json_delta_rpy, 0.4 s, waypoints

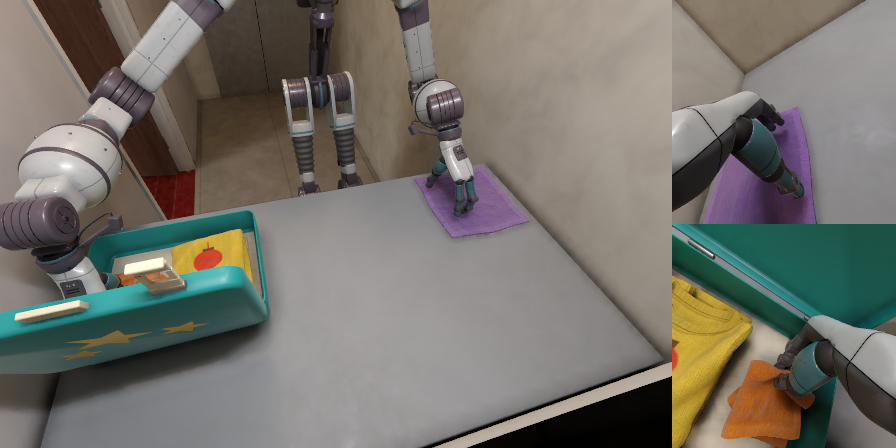R 619 -645 53, -35 3 -94, 93 -7 -35, 3, tips 23 40 154, 33 64 155, 6 64 154. L 521 215 50, 0 -1 -100, -98 -20 0, 110, tips 21 7 154, 30 -124 155, 5 -123 155. Base. Camera 1044 -305 690, -61 21 -76, 31 95 2

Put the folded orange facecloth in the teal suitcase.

{"right": {"position": {"x": 7.1, "y": -0.2, "z": -3.7}, "rotation": {"roll": -0.3, "pitch": -2.3, "yaw": 0.0}, "grip": 0.00, "thumb": {"thumb_x": 1.7, "thumb_y": 30.2, "thumb_z": -11.1}, "index": {"index_x": -3.8, "index_y": -16.9, "index_z": -7.3}, "middle": {"middle_x": 0.9, "middle_y": -8.3, "middle_z": -3.9}}, "left": {"position": {"x": -0.1, "y": 0.0, "z": 0.0}, "thumb": {"thumb_x": 0.1, "thumb_y": -1.0, "thumb_z": 0.0}, "middle": {"middle_x": 0.0, "middle_y": -0.2, "middle_z": 0.0}}}
